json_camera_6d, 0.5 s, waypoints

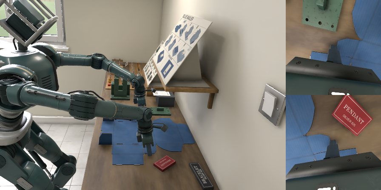R 31 270 1076, 14 91 40, 8 39 -92, 0. L 2 111 1421, 13 89 43, 9 42 -90, 0. Base. Camera 1487, 7 -91 -40
{"right": {"position": [0.031, 0.270, 1.076], "rotation": [0.987, -0.157, 0.015, 0.076, 0.390, -0.918], "gripper": 0.000}, "left": {"position": [0.002, 0.111, 1.421], "rotation": [0.987, -0.157, 0.024, 0.088, 0.418, -0.904], "gripper": 0.000}, "base": [0.000, 0.000, 0.000]}

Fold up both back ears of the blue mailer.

{"right": {"position": [0.030, 0.272, 1.083], "rotation": [0.988, -0.156, 0.018, 0.081, 0.404, -0.911], "gripper": 0.000}, "left": {"position": [0.008, 0.079, 1.369], "rotation": [0.988, -0.156, 0.024, 0.086, 0.406, -0.910], "gripper": 0.000}, "base": [0.000, 0.000, 0.000]}
